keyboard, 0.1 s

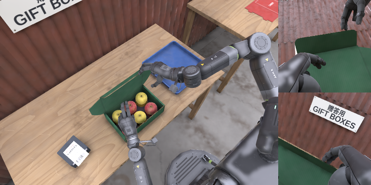R 21 728 509, -53 84 10, -64 -47 61, 70, tips 15 4 124, 24 88 126, 7 90 126, -10 40 66, -21 39 60. L -75 891 419, -10 34 94, 35 89 -28, 90, tips 15 5 124, 24 -100 125, 6 -100 126, -10 -40 67, -21 -39 60. Camera 1855, -2 86 51, 100 2 0

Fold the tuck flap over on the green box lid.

R> d16 w5 k3 e4 j5 x1 middle -1 0 0 L> a12 r3 s7 i1 q2 l6
